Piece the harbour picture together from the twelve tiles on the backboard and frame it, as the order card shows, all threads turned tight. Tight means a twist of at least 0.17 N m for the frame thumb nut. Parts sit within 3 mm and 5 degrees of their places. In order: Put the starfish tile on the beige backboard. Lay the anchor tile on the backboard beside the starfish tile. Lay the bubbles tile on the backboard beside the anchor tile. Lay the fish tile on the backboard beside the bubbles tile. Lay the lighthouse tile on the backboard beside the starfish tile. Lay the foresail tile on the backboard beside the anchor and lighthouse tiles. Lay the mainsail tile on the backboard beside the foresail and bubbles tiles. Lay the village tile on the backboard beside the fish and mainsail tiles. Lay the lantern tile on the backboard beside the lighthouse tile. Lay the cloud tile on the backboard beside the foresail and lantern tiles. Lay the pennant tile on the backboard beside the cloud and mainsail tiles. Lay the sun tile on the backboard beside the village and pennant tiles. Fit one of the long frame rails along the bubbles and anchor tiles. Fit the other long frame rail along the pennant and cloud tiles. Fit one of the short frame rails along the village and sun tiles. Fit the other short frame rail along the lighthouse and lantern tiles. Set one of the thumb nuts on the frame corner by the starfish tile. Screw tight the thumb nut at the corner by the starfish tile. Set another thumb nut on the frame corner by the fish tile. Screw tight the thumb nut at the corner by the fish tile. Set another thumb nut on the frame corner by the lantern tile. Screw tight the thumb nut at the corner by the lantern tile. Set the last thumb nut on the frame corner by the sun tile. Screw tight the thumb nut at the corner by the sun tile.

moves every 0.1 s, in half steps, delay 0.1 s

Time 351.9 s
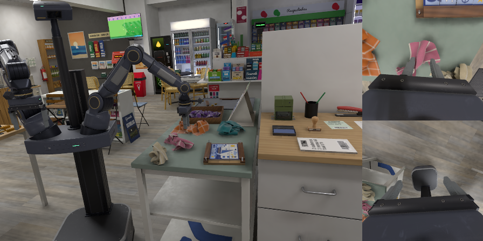C517 R340576500500600500400500492110e294495562 L500619598500600500473500404040e440511592

B454511491
B451512490
B447513490
B446513489
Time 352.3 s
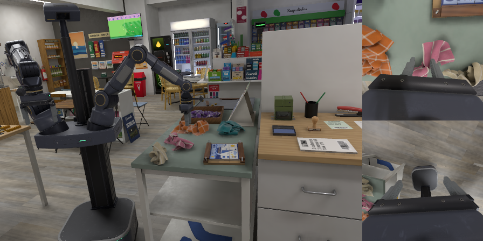C517 R341576521500600500400500495110e296495585 L503619613500600500470500404040e443511610

B443514489
B440515488
B438515488
B436516487
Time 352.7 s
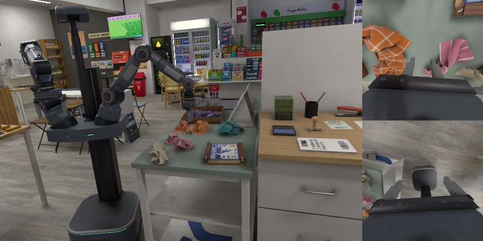C517 R342576542500600500400500498110e299495604 L507619630500600500468500405040e446511626

B434517487
B431517486
B430517486
B428518486
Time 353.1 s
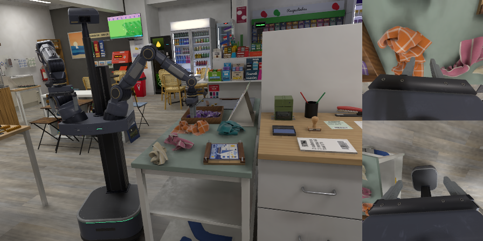C517 R344576574500600500400500502110e305495642 L513619654500600500463500407040e453511656

B426519486
B426519485
B425519485
B424519485
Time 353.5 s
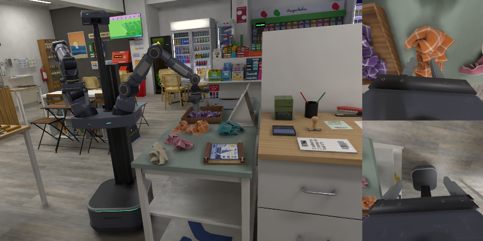C517 R348576605500600500400500507110e312495675 L521619678500600500460500409040e461511683

B425519485
B424519485
B423519485
B425519485
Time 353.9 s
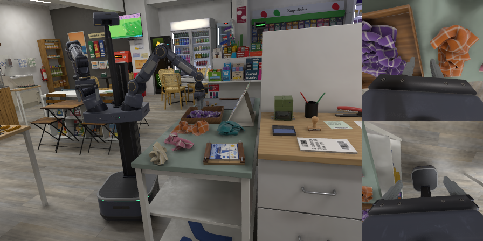C517 R354576637500600500401500511110e320495708 L529619702500600500456500410040e469511710

B424519485
B425519485
B427518486
B429518486
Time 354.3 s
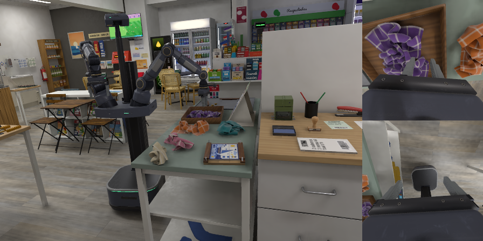C517 R361576668500600500401500515110e331495740 L539619726500600500452500413040e479511736

B429518486
B431517486
B432517486
B434517487
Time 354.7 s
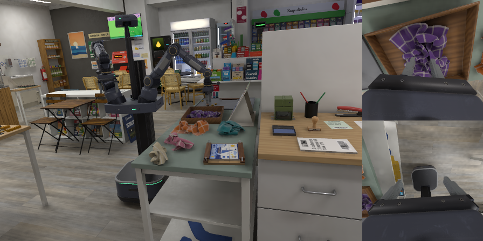C517 R368576697500600500402500520110e341495771 L549619747500600500448500415040e490511760

B436516488
B437515488
B440515488
B444514489
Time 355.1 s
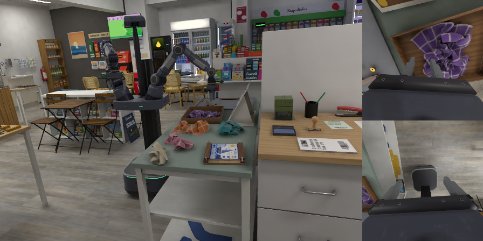C517 R377576723500600500403500523110e352495797 L559619767500600500445500417040e500511781

B447513489
B449513489
B452512490
B455511491
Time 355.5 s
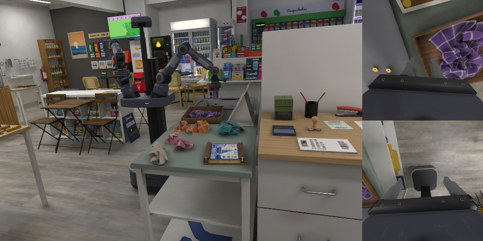C517 R384576745500600500404500526110e361495819 L567619782500600500442500418040e509511798

B459510492
B462509493
B465508493
B469508494
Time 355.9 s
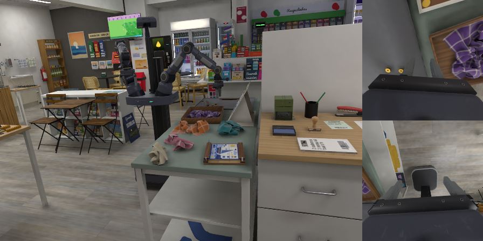C517 R389576759500600500404500528110e367495831 L573619793500600500441500420040e514511808

B472507495
B476506496
B480505496
B484504496
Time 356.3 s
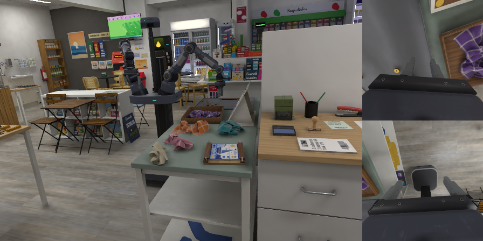C517 R394576770500600500405500530110e373495843 L579619801500600500439500421040e519511817

B488503497
B492502499
hold
hold
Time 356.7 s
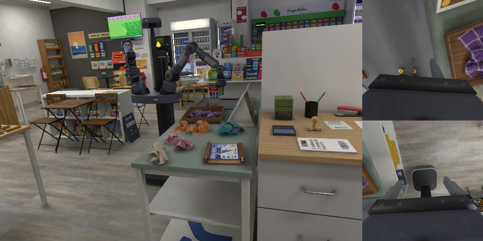C517 R396576776500600500405500531110e375495848 L581619805500600500439500421040e522511821

L497498501
hold
hold
hold
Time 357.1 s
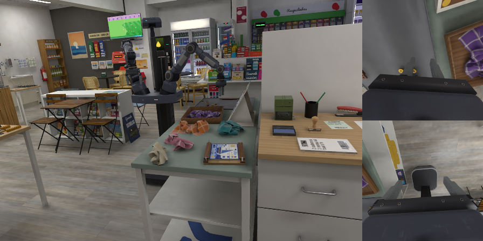C517 R396576775500600500405500531110e376495848 L581619805500600500439500421040e522511821

L497498505500496500500
L494498508500490500500
L488500518500476500500
L480502530500458500500
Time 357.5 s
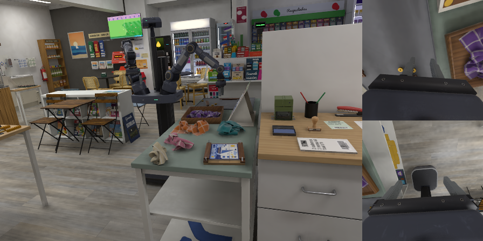C517 R396576775500600500405500531110e376495848 L580619806500600500443500418040e522511821

L472504541500440500500
L466506550500428500500
L463510555500422500500
L463512555500418500500
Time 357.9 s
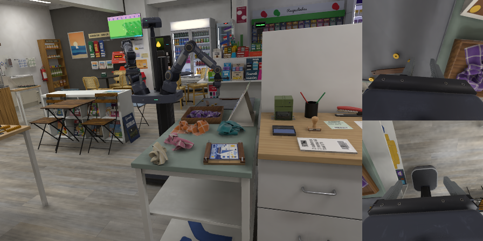C517 R396576776500600500405500531110e376495848 L573621816500600500493500400040e518507823

L465516556500420500500
L463518555500420500500
L463520555500420500500
L463524555500420500500
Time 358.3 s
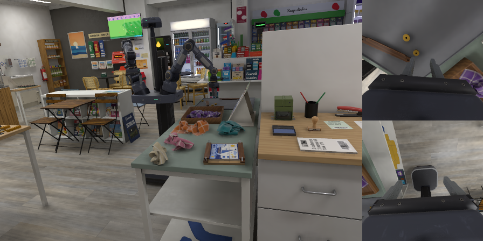C517 R396576776500600500405500531110e376495848 L567625826500600500543500410040e516506824

L462528556499418502500
L461532558499418502500
L464532557500420500500
L466534554500422500500
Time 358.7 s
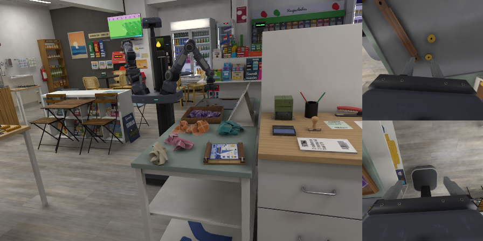C517 R396576776500600500405500531110e376495848 L559631837500600500587500450040e518507824

L470530545500434500500
L477524535500450500500
L484516523500468500500
L491508513500484500500
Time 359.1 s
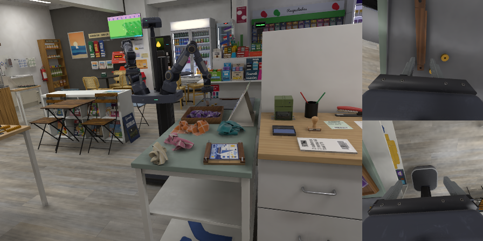C517 R396576776500600500405500531110e376495848 L553637846500600500600500493040e522510823

L497502505500494500500
hold
hold
hold
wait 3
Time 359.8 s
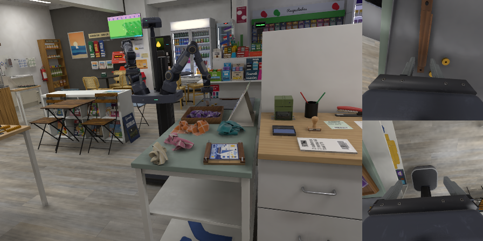C517 R396576776500600500405500531110e376495848 L553638847500600500600500497040e523511823

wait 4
L499500509
L498500521
L499504538
L499508548
L499518540
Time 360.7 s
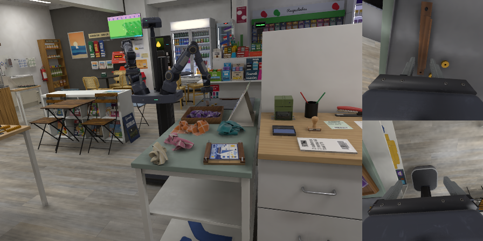C517 R396576775500600500405500531110e376495848 L553639852500600500600500497040e526512826

L500526522
L499528509
L498524503
L498516503
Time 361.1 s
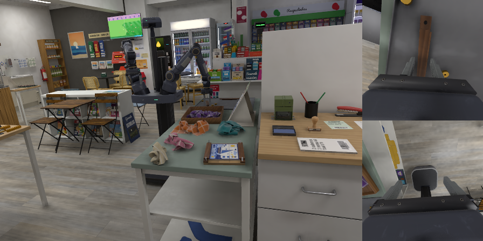C517 R396576776500600500405500531110e376495848 L553644856500600500600500497040e531517827

L499506502
L499502502
L499500502
hold
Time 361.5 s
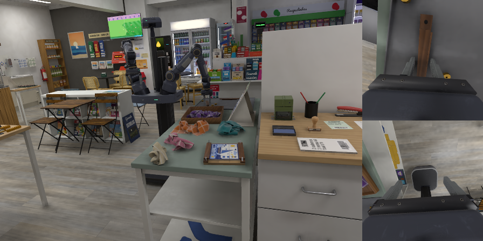C517 R396576776500600500405500531110e376495848 L553646856500600500600500497040e532518827

hold
L499498502501500498479
hold
hold
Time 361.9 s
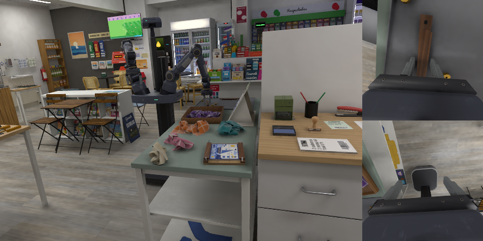C517 R396576776500600500405500531110e376495848 L553646856500600500600500497040e532518827

hold
hold
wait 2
L499494502
L499486502
